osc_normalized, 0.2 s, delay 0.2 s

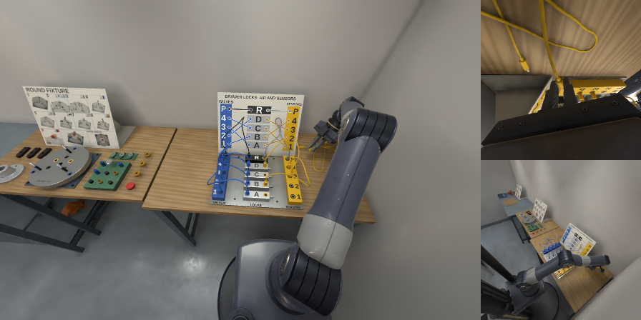R 584 -155 82, -21 45 -87, -91 -42 0, 13. Base. Camera 18 157 663, 63 4 -78, 6 -100 0

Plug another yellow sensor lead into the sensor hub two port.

[-0.033, -0.064, 0.261, -0.139, -0.089, 0.154, 1.00, 0.000, 0.000, 0.000]
